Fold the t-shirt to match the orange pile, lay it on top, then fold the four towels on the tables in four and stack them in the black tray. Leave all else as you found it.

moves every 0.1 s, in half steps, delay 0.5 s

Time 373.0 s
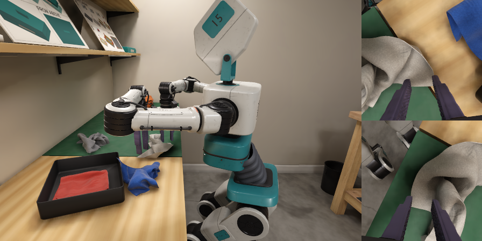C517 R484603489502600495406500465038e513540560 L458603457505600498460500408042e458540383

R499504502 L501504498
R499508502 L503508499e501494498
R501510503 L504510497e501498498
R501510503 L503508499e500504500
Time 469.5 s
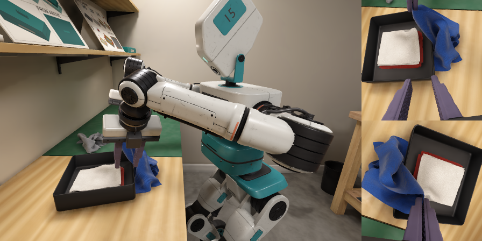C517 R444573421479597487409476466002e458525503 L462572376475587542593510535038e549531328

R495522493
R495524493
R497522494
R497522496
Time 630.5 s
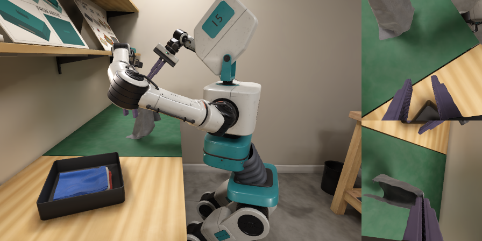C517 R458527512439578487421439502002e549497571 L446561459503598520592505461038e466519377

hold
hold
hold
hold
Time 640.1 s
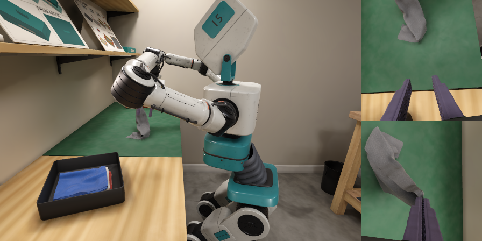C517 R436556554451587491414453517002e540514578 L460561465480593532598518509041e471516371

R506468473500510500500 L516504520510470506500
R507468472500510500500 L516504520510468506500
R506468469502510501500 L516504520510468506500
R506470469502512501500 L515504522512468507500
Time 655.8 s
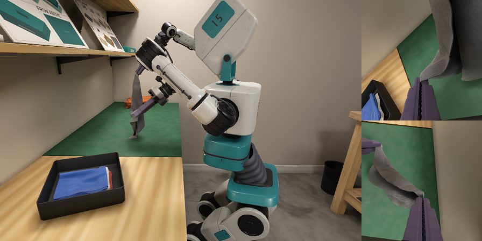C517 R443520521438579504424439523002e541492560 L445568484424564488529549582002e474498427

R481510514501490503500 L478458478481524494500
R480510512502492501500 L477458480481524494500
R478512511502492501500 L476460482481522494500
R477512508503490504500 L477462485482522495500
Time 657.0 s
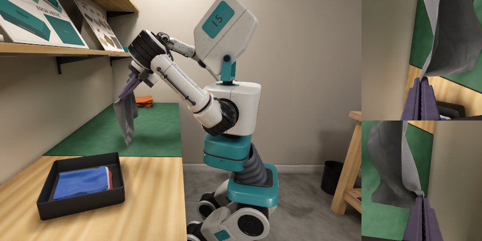C517 R430527530434575492425434503002e538501567 L431543471430572497568567529002e475494398

R481510501500498500500 L479482497490512497500
R482508504500496500500 L483484497492510498500
R486506501 L487488499494508499500
R493504501 L491492500496504500500
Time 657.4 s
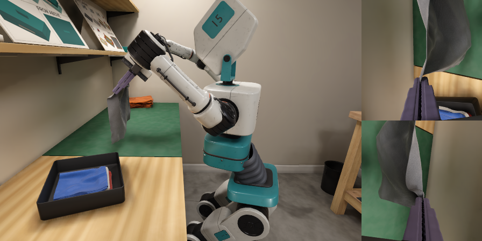C517 R426529530434575490425434501002e535504567 L427537470432573498572567516002e475494397

hold
hold
hold
hold
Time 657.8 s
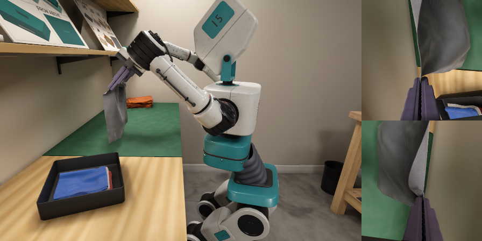C517 R422532531435575490425434499002e531505565 L423533470434575499575566504002e475495396

hold
hold
hold
hold
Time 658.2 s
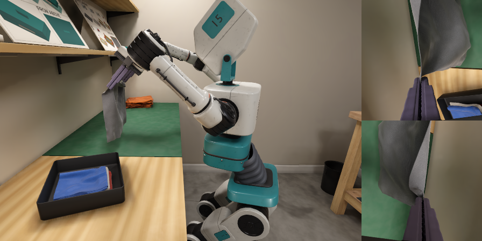C517 R421532531434575489425434499002e531506565 L421532470434575499575566502002e475495397

hold
hold
hold
hold
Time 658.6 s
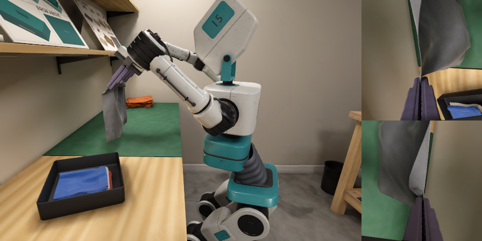C517 R421532531434575489425434499002e531506565 L421532470434575499575566502002e475495397

hold
hold
hold
hold
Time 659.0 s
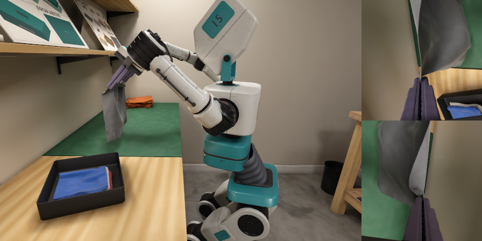C517 R421532531434575489425434499002e531506565 L421532470434575499575566502002e475495397

hold
hold
hold
hold
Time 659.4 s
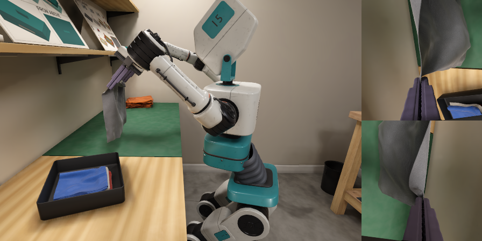C517 R421532531434575489425434499002e531506565 L421532470434575499575566502002e475495397

R497502501 L498502499
R495504502501500503500 L495504497
R492506502 L493506496499502502500
R493506505499500502500 L491506495
R491506504499498502500 L491506495501500503500
R491506504500500504500 L491508495501500503500
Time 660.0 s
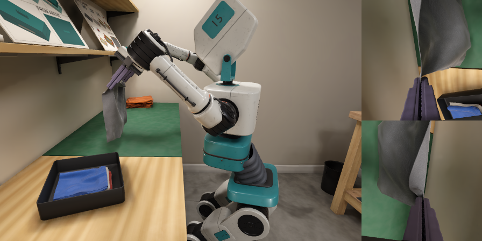C517 R421532531434575489425434499002e531506565 L421532469434575499575566502002e475495397

R491506504 L491508495
R493508505501500503500 L492506493499500502500
R494506503 L494504494499500502500
R494504503 L495504497
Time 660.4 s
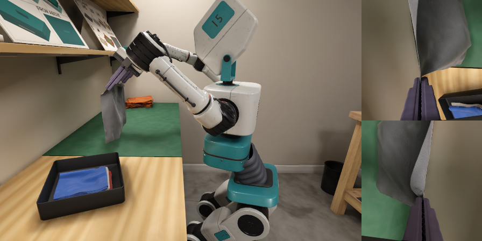C517 R419533531433574489426433499002e530507565 L420533469433574499574567501002e475496396

Le505496496
hold
R500500500
hold
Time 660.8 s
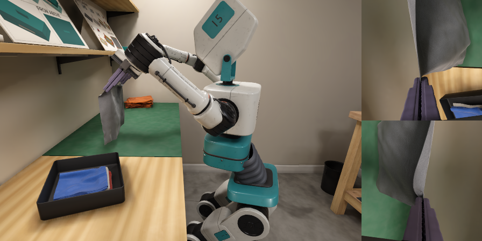C517 R417535532432572489427431499002e530508566 L418535467432573499573568501002e474497394

hold
hold
hold
hold
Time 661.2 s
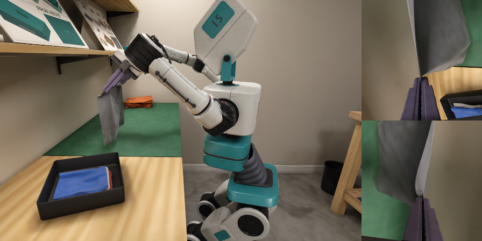C517 R416535532432572489427431499002e530508566 L417536467432573499573568501002e474497394

hold
hold
R503506502 L504504500
R508512502 L506510501
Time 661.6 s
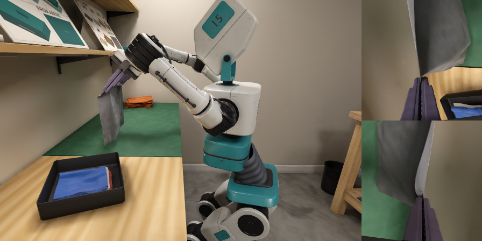C517 R416535532432572489428431499002e530508566 L417535467432573499573568501002e474496394

R510516503501500498500 L511512501
R510516503499500497500 L512514502501500498500
R512516502499498497500 L515514502
R517518503500498496500 L517516503499502497500
R520520502 L520516502499500497500
R521522503500500496500 L522518501500500496500
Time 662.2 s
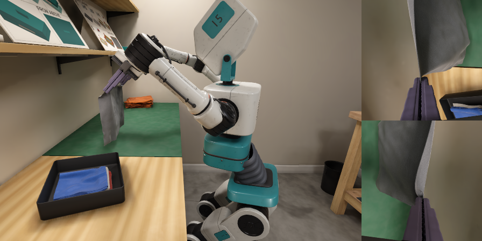C517 R417537533432572489428431499002e530509567 L418536467432573499573568501002e474497394

R526522503500500496500 L526520503500500496500
R530522503500500496500 L530520503500500496500
R535520503501500494500 L537522503498500495500
R539522504499500493500e523496515 L542522503499500493500e504492500
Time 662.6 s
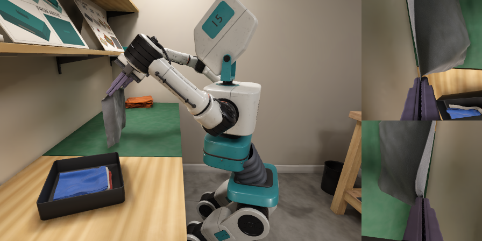C517 R419540533433573489426432498002e532510569 L421539468432574499574568501002e474497394

R543526501499500493500 L543524501499500493500
R545528502499500493500 L547528501499500493500
R546532503500500491500 L547532501499500493500
R547536501500500491500 L548536504500500491500
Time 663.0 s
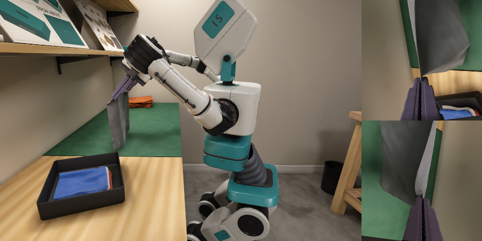C517 R426545534435575489424435498002e535511573 L427544468435576500576565501002e474497394

R549538502500500491500 L551538503500500491500
R551540503500500491500 L552542502500500491500
R552542502500498491500 L552544502500500491500
R552544502500500491500 L554546503500500491500
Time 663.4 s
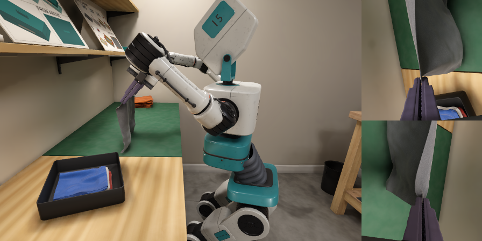C517 R435550534439578489421438499002e541511577 L437549469438579499579562501002e474496394

R554546503500500491500 L556548502499500490500e498498515
R554548503500500491500e530508517 L556548502499500490500e499496518
R554546503500500491500 L554546503500500491500
R553544500500500491500 L554546503500502491500
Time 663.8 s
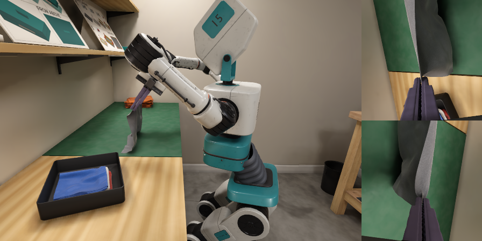C517 R444558535443582489418443499002e547513581 L446556469442581499581558501002e474497396

R555546501500500491500 L555548501501500489500
R555546501500498491500 L555548501500500491500
R554546503500500491500 L555548501500500491500
R554546503500500491500 L555546501500500491500
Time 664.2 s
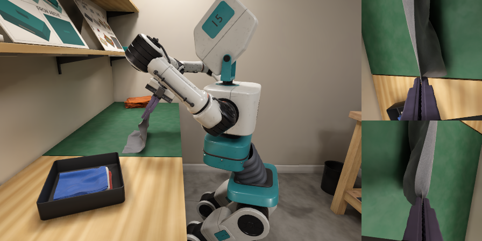C517 R457569535449585489414448499002e553515586 L460568469448585499585552501002e473496399

R552546502499500490500 L552546502500500491500
R550544501500500491500 L550544501500500491500e500502537
R546540500500500491500 L546542500500502491500
R541536500500500491500 L540538502500500491500
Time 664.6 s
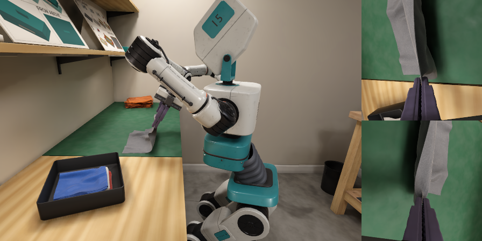C517 R469579535454588489412453498002e559519589 L471578470453588500588547501002e472497405

R536534502500500491500e513508505 L536536502500500491500
R531532501500500491500e510504503 L532532500499500490500
R528526500500500491500e505504503 L528528500500500491500
R525524500500500491500e500504500 L523526499500500491500
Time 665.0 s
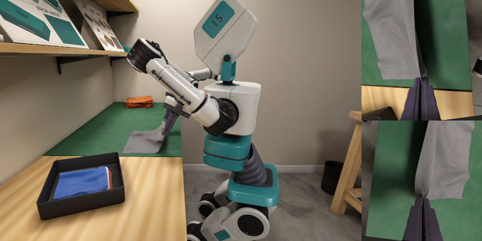C517 R480589536459591489409459498002e564523592 L483588470459591500591541502002e471498413

R518522501500500491500 L518522501500500491500
R512520500500500491500 L511520501499500493500
R505518498499500493500 L506518501501500494500
R503516499500500496500 L504516500501500494500
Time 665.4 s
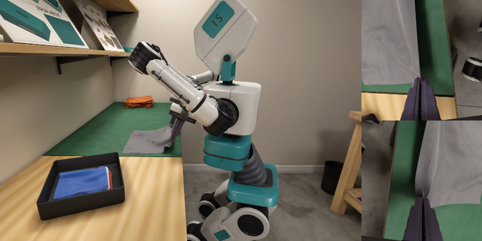C517 R488596536465593489407464498002e567525593 L491596470464593500593536501002e470500420

R500514500500500496500 L503514499
R500512500 L500512500500500496500
R502512501499500497500 L500510500
R500510500499500497500 L500508500499500497500
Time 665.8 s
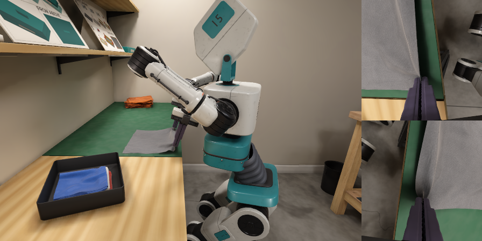C517 R492601536471595490404471498002e567526593 L495601470470595500595530501002e468503422

R500504500 L500506500
hold
hold
hold
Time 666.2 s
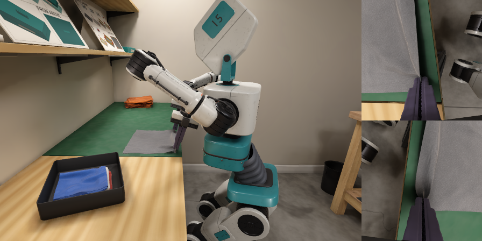C517 R493604536474596490404474498002e564527593 L496604470473596500596527502002e467506422

R500500500500500500514 L500500500500500500514
hold
hold
hold
